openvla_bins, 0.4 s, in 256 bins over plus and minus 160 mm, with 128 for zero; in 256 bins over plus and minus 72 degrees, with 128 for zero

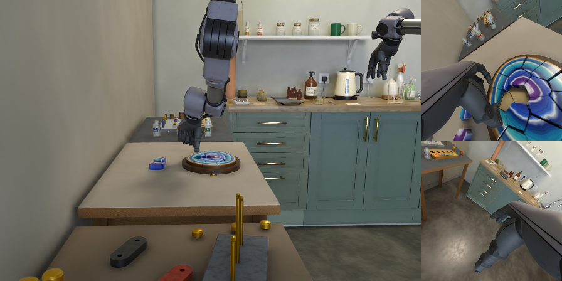R 635 -245 1548, 0 98 20, -4 -20 98, 96, tips 15 -12 123, 26 105 124, 5 106 125, -16 106 122, -40 102 103. L -58 38 1450, 0 98 20, 25 19 -95, 30, tips 16 -15 109, 24 -77 109, 5 -44 74, -11 -40 66, -27 -37 59. Base. Camera 375, 0 -98 -20

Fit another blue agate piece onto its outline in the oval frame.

128 128 128 128 128 128 255 128 128 128 128 128 128 128 128 128 128 128 128 128 128 128 83 133 104 128 84 119 79 128 128 128 128 128 128 128 128 128 128 128 128 128 128 128 128 128 128
